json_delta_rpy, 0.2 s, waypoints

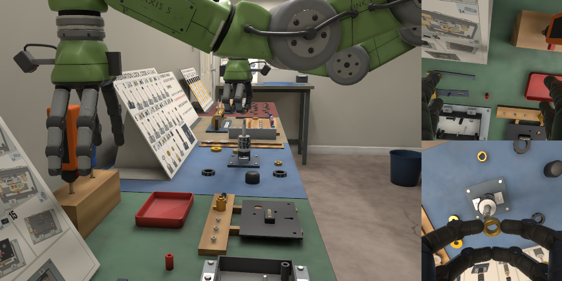R 445 -133 145, 0 0 -100, -23 97 0, 17, tips 19 -16 131, 18 17 130, -18 5 130, -18 -7 131. L 344 435 178, 0 0 -100, 54 -84 0, 126, tips 18 74 147, 18 -74 147, -18 -74 147, -18 74 147. Base. Camera -80 744 306, 56 -80 -23, -82 -58 -1

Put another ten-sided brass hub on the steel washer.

{"right": {"position": {"x": 0.9, "y": -8.6, "z": 0.4}, "rotation": {"roll": -0.5, "pitch": -0.2, "yaw": -3.0}, "grip": 0.02, "thumb": {"thumb_x": 0.0, "thumb_y": 3.5, "thumb_z": -1.7}, "index": {"index_x": 0.0, "index_y": -5.7, "index_z": -2.5}, "middle": {"middle_x": 0.0, "middle_y": -5.2, "middle_z": -2.7}, "ring": {"ring_x": 0.0, "ring_y": 4.9, "ring_z": -2.3}}, "left": {"position": {"x": 0.0, "y": 0.2, "z": -0.1}}, "base": {"forward": -0.1, "left": -0.1, "turn_left": 0.0}}
